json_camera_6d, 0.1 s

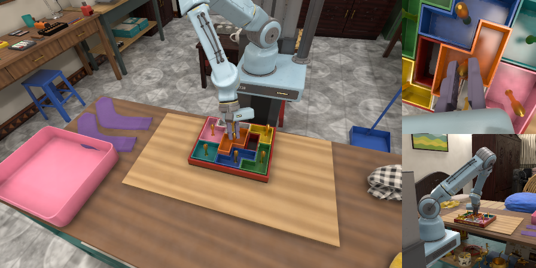R 107 6 737, 14 95 27, -99 16 -4, 13. Base. Camera 625, -8 -69 -72
{"arm": {"position": [0.107, 0.006, 0.737], "rotation": [0.083, 0.264, -0.961, -0.986, 0.159, -0.042], "gripper": 0.013}, "base": [0.000, 0.000, 0.000]}

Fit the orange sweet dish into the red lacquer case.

{"arm": {"position": [0.108, 0.010, 0.741], "rotation": [0.084, 0.263, -0.961, -0.986, 0.160, -0.042], "gripper": 0.007}, "base": [0.000, 0.000, 0.000]}
